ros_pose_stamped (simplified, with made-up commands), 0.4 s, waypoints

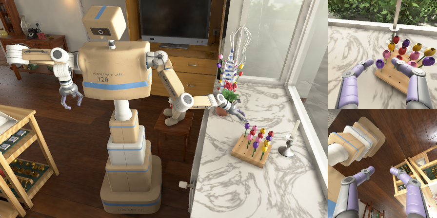R 244 -206 434, -15 -5 -99, 62 -78 -5, 36, tips 0 -27 146, 0 26 147. L 84 838 222, 4 83 -56, 100 -4 2, 42, tips 0 30 145, 0 -29 146. Base. Camera 1274 343 1110, -82 -3 -56, -2 100 -2
right_pose: {position: {x: 0.2445, y: -0.2064, z: 0.4345}, orientation: {x: 0.941, y: 0.329, z: -0.078, w: 0.001}}
right_gripper: {position: 0.0360}
right_thumb: {thumb_x: 0.0000, thumb_y: -0.0265, thumb_z: 0.1464}
right_index: {index_x: 0.0000, index_y: 0.0261, index_z: 0.1466}
left_pose: {position: {x: 0.0841, y: 0.8382, z: 0.2216}, orientation: {x: -0.633, y: -0.617, z: -0.344, w: 0.317}}
left_gripper: {position: 0.0417}
left_thumb: {thumb_x: 0.0000, thumb_y: 0.0296, thumb_z: 0.1455}
left_index: {index_x: 0.0000, index_y: -0.0287, index_z: 0.1461}
base: {forward: 0.0000, left: 0.0000, turn_left: 0.000}

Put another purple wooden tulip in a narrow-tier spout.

right_pose: {position: {x: 0.2447, y: -0.2065, z: 0.4343}, orientation: {x: 0.941, y: 0.329, z: -0.078, w: 0.001}}
right_gripper: {position: 0.0358}
right_thumb: {thumb_x: 0.0000, thumb_y: -0.0270, thumb_z: 0.1463}
right_index: {index_x: 0.0000, index_y: 0.0260, index_z: 0.1467}
left_pose: {position: {x: 0.0732, y: 0.8493, z: 0.1884}, orientation: {x: -0.646, y: -0.600, z: -0.350, w: 0.317}}
left_gripper: {position: 0.0420}
left_index: {index_x: 0.0000, index_y: -0.0296, index_z: 0.1461}
base: {forward: 0.0000, left: 0.0001, turn_left: 0.000}
